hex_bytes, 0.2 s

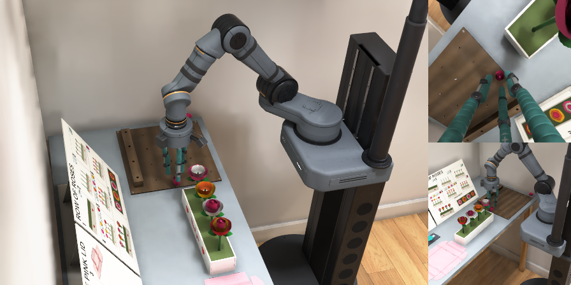R -64 1282 1414, 0 100 0, 29 0 -96, 36. Base. Camera 1332, 3 63 77, 100 -5 0

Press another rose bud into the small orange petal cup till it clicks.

82E82087F800800800B72800800800
